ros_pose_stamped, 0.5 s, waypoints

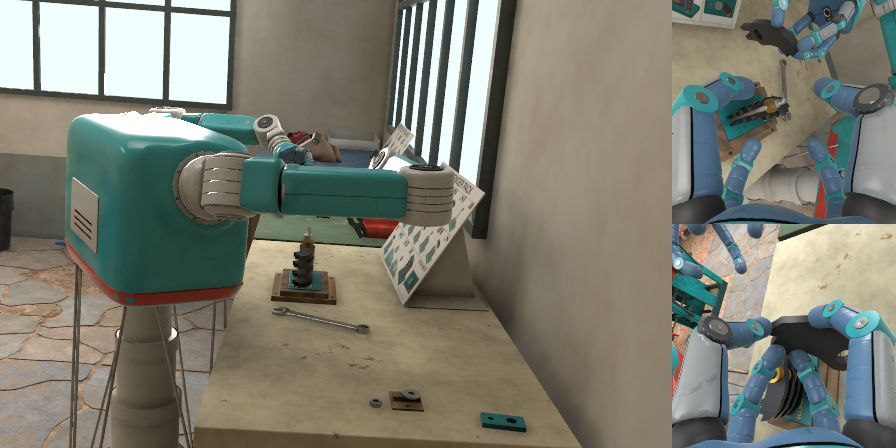R 434 -10 203, 1 86 -51, 18 -50 -85, 24, tips 0 -22 122, 34 0 122, 0 15 124, -8 0 120. L 415 120 228, 0 -91 -41, 16 -40 90, 64, tips 0 39 123, 39 0 123, 0 -38 123, -38 0 123. Base. Camera -467 -1390 549, 53 82 -23, 85 -53 8
right_pose: {position: {x: 0.4344, y: -0.0095, z: 0.2034}, orientation: {x: -0.866, y: -0.075, z: -0.048, w: 0.493}}
right_gripper: {position: 0.0235}
right_thumb: {thumb_x: 0.0000, thumb_y: -0.0221, thumb_z: 0.1222}
right_index: {index_x: 0.0338, index_y: 0.0000, index_z: 0.1225}
right_middle: {middle_x: 0.0000, middle_y: 0.0148, middle_z: 0.1242}
right_ring: {ring_x: -0.0075, ring_y: 0.0000, ring_z: 0.1204}
left_pose: {position: {x: 0.4147, y: 0.1202, z: 0.2285}, orientation: {x: 0.836, y: 0.065, z: -0.043, w: 0.543}}
left_gripper: {position: 0.0639}
left_thumb: {thumb_x: 0.0000, thumb_y: 0.0389, thumb_z: 0.1235}
left_index: {index_x: 0.0386, index_y: 0.0000, index_z: 0.1234}
left_middle: {middle_x: 0.0000, middle_y: -0.0385, middle_z: 0.1230}
left_ring: {ring_x: -0.0384, ring_y: 0.0000, ring_z: 0.1230}
base: {forward: 0.0000, left: 0.0000, turn_left: 0.000}

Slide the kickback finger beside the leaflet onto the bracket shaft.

right_pose: {position: {x: 0.4036, y: -0.0077, z: 0.2570}, orientation: {x: -0.757, y: -0.115, z: -0.100, w: 0.635}}
right_gripper: {position: 0.0084}
right_thumb: {thumb_x: 0.0000, thumb_y: -0.0022, thumb_z: 0.1122}
right_index: {index_x: 0.0031, index_y: 0.0000, index_z: 0.1096}
right_middle: {middle_x: 0.0030, middle_y: -0.0182, middle_z: 0.1002}
right_ring: {ring_x: 0.0115, ring_y: 0.0000, ring_z: 0.1074}
left_pose: {position: {x: 0.4322, y: 0.0824, z: 0.2326}, orientation: {x: 0.725, y: 0.093, z: -0.082, w: 0.677}}
left_gripper: {position: 0.0643}
left_thumb: {thumb_x: 0.0000, thumb_y: 0.0391, thumb_z: 0.1235}
left_index: {index_x: 0.0389, index_y: 0.0000, index_z: 0.1235}
left_middle: {middle_x: 0.0000, middle_y: -0.0388, middle_z: 0.1230}
left_ring: {ring_x: -0.0388, ring_y: 0.0000, ring_z: 0.1230}
base: {forward: -0.0001, left: 0.0000, turn_left: 0.000}
